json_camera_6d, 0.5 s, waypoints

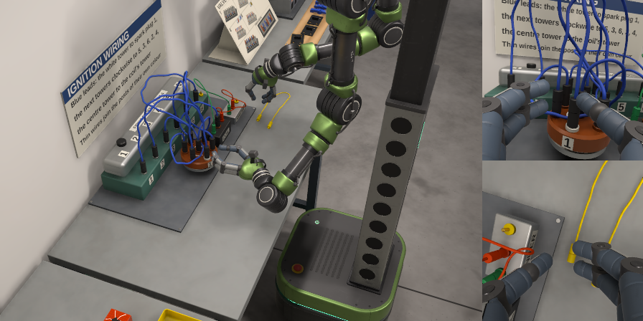R 66 -230 2206, -15 55 82, 99 10 12, 20, tips 0 -19 146, 12 18 146, -12 18 146. L -68 -25 1909, -87 -43 24, 47 -60 64, 28, tips 0 23 146, 12 -22 147, -12 -22 147. Base. Camera 1420, 0 -73 -68
{"right": {"position": [0.066, -0.230, 2.206], "rotation": [0.017, -0.829, 0.559, 0.988, 0.100, 0.119], "gripper": 0.020, "thumb": [0.000, -0.019, 0.146], "index": [0.012, 0.018, 0.146], "middle": [-0.012, 0.018, 0.146]}, "left": {"position": [-0.068, -0.025, 1.909], "rotation": [0.137, -0.673, -0.727, 0.473, -0.601, 0.645], "gripper": 0.028, "thumb": [0.000, 0.023, 0.146], "index": [0.012, -0.022, 0.147], "middle": [-0.012, -0.022, 0.147]}, "base": [0.000, 0.000, 0.000]}

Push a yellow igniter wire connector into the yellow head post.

{"right": {"position": [0.068, -0.205, 2.219], "rotation": [0.269, -0.677, 0.685, 0.963, 0.176, -0.205], "gripper": 0.021, "thumb": [0.000, -0.019, 0.145], "index": [0.012, 0.019, 0.146], "middle": [-0.012, 0.018, 0.146]}, "left": {"position": [-0.068, -0.025, 1.909], "rotation": [0.137, -0.672, -0.727, 0.473, -0.601, 0.645], "gripper": 0.027, "thumb": [0.000, 0.023, 0.146], "index": [0.012, -0.021, 0.146], "middle": [-0.012, -0.022, 0.147]}, "base": [0.000, 0.000, 0.000]}
